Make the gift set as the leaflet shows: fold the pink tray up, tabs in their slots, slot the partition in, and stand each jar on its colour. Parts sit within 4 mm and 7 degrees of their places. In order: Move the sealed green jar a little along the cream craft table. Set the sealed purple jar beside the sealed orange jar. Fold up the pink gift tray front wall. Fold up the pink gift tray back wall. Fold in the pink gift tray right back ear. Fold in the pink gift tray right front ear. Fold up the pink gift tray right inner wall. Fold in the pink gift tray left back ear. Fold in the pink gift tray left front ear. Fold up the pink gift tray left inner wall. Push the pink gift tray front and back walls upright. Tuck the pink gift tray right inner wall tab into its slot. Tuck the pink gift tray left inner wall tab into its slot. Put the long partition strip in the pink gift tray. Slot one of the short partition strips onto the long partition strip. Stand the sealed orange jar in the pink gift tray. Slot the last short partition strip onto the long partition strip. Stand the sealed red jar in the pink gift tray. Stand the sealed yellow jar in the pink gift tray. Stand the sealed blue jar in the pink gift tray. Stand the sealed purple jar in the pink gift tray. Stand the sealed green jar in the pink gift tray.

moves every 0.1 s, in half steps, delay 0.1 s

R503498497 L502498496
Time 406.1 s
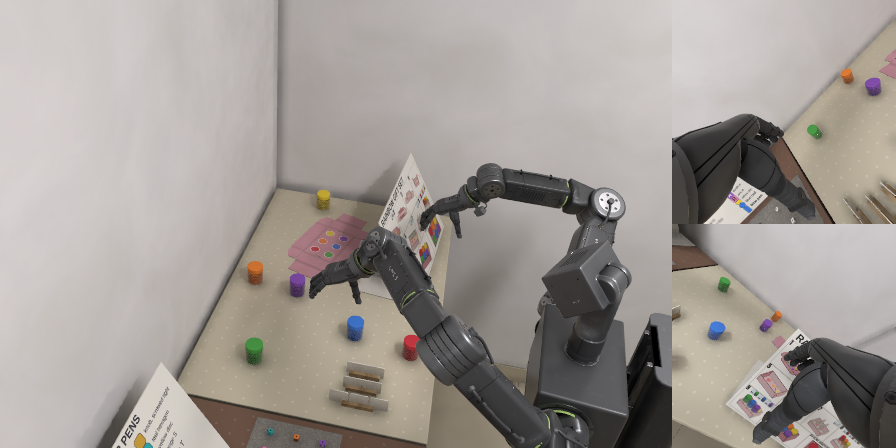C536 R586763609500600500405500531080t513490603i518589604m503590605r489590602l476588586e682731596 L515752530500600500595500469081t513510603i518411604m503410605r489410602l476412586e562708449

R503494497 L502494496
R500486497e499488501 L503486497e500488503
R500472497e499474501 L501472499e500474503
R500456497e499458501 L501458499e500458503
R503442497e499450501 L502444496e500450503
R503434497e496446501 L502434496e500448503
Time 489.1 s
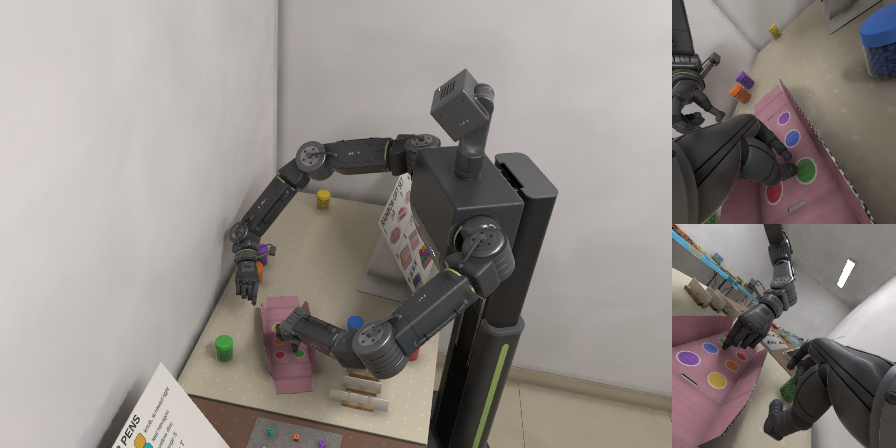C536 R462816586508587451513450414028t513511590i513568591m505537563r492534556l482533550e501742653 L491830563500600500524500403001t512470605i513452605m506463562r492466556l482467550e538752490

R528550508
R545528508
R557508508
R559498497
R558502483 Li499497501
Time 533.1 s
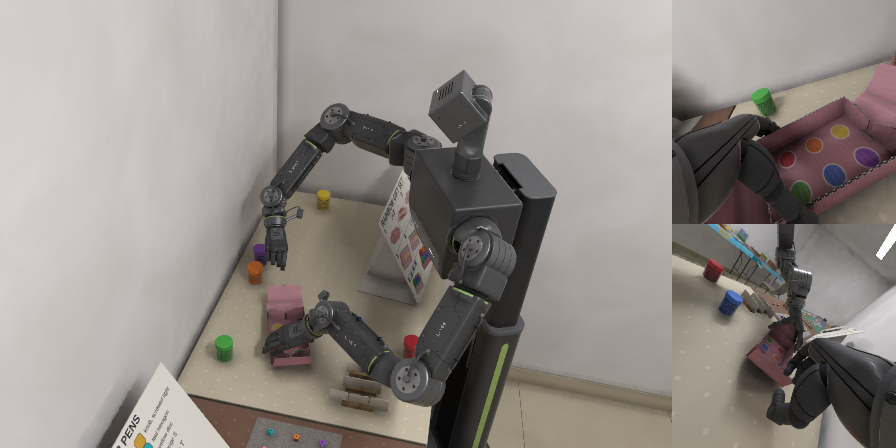C536 R479809618503597476515476404012t514522590i514557592m505536562r492534555l482533550e518727687 L488823560497594534599498515081t513520599i518404601m504405602r489393591l476412586e561776489

Lt500499500i500501500
hold
R503498497 Lt499499500
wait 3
Rt500499501i500501501m500500501
Rt500494507i499508508m500501510 Lt500499500
Rt500483513i501519513m499510527
Rt501475512i505527510m499534539
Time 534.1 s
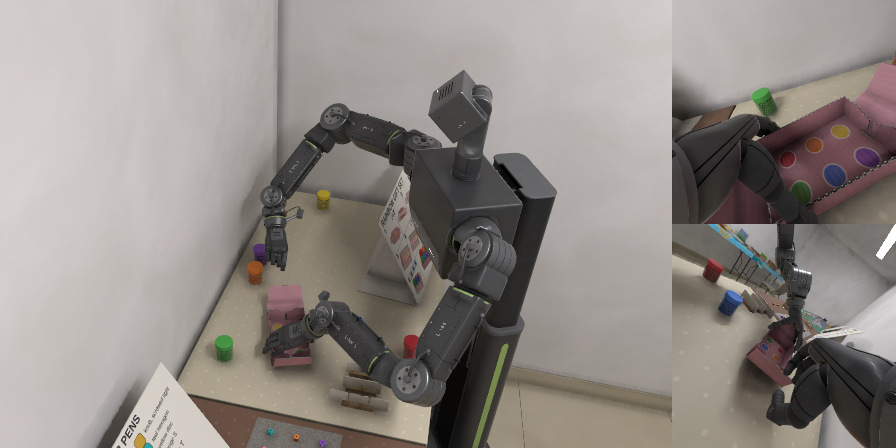C536 R479808618503597476515476404015t514520592i514559595m505536565r492534555l482533550e518727687 L489824560497594534599498515081t513519599i518404600m504405602r489393591l476413586e561776489

Rt498474506i504521504m500550531
Ri505509500m501539514
Ri503504499m501524502
hold
hold
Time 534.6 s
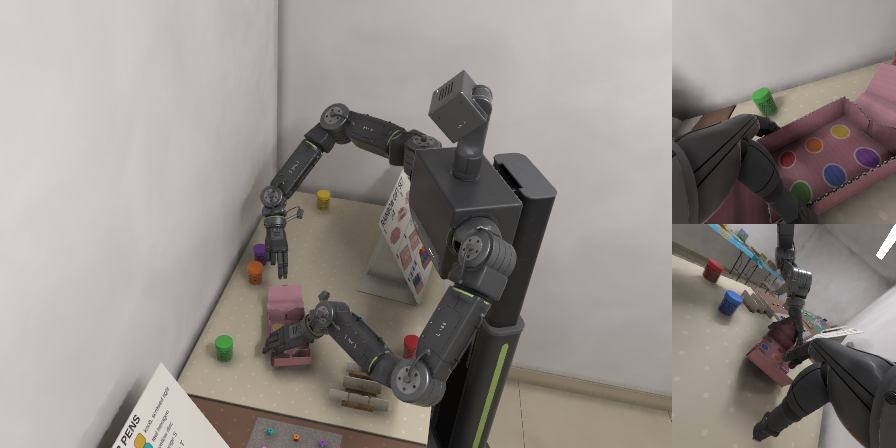C536 R479808618503597476515476404080t513490603i520587605m505587606r492534555l482533550e518727687 L489824560497594534599498515081t513518599i518404600m504405602r489393591l476413586e561776489

hold
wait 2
R503500505502500500500t500505501i500496501m501498500
R505502513504502499500t500512501i500490501m501493500 Lt500496502i500503501m500502501
R506506519t500516501i500486501m500488500 Lt500489504i500506502m500504501r500501501
R506510517504502501500t500513500i500488500m500489500 Lt500482505i499509503m500506501
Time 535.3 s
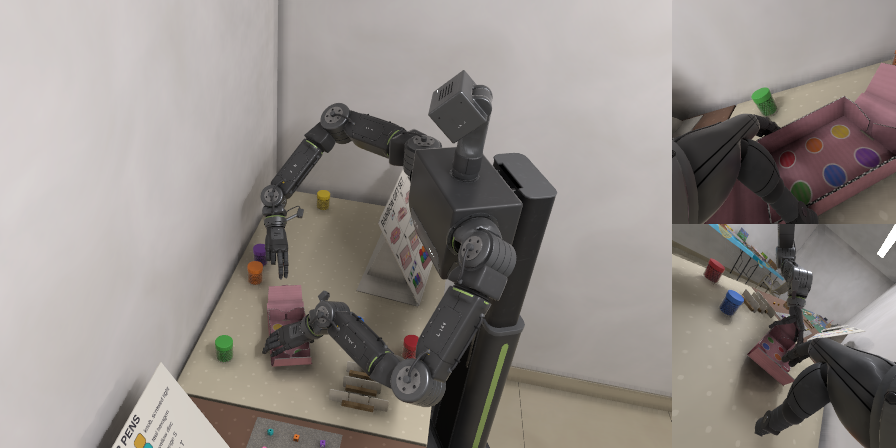C536 R480809619503597477514477404073t513498604i520581606m506585606r492534555l482533550e518727687 L489824560497594534599498515081t513518599i518405600m504405602r489393591l476413586e561776489

R507516513504502501500t500512500i500489500m500489500 Lt500483505m500506501r500502501
R505518505t500512500i500489500m500488500 Lt500485504r500502501
R504520499t500508500i500490500m500488500 Lt500486504i500508503m500507502
R503522495t500505500i500495500m500493500 Lt500487504m500506502
R503522493i500497500m500494500 Lt500489504i500507503
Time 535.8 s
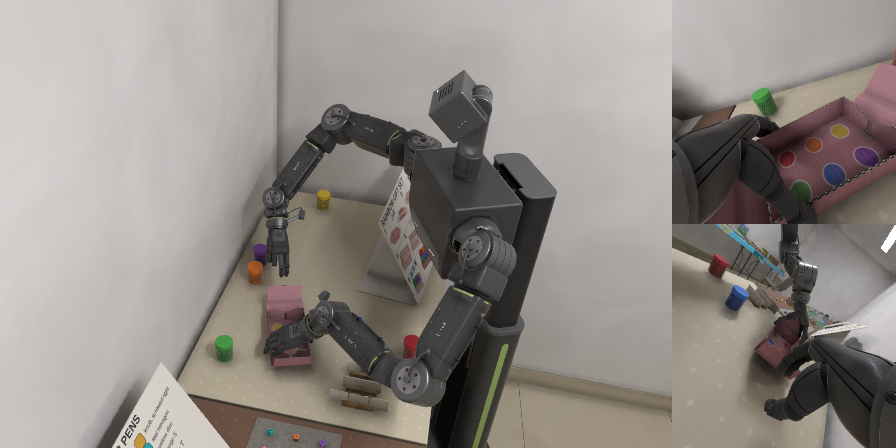C536 R480813621503598479513479403037t513515605i520564606m505566606r492534555l482533550e518728688 L489823560497594534599498515081t513515600i517406601m504405602r489395592l476413586e561776489

R503522493t500503499i500497499m500498499 Lt500492503i500505502m500504501
R503520493t501513497i499492498m500493498r500500498l500500498 Lt500494502i500504502m500503501
R503520493t500499500i500501500m500499500r500499500l500499500 Lt500497501i500502501m500502500r500499500
R504520491t500497501i500503501l500500501 Lt500498500
R504522491r500500501l500500501 Lt500499500i500502500m500502500
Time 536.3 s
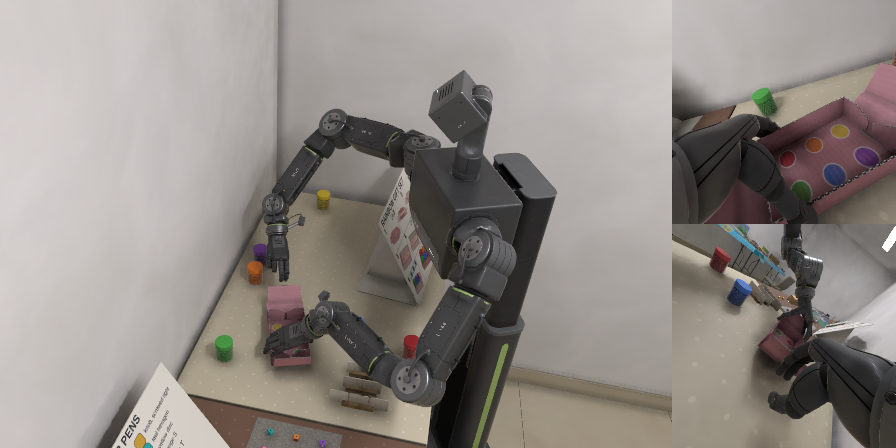C536 R480818620503598479513479403029t513519604i520561605m505561605r492533555l482532550e517731685 L489823560497594534599498515081t513517600i518404601m504405602r489394592l476413586e561776489

R502522491 Lt499500500i500502501
R504520491t500499500 Lt499501500i500501501m500501501r500501500
R504514481 Lt499497501i499503501m500503501
R506506470
R506500462 Lt500498501i500503501m500502500r500499500
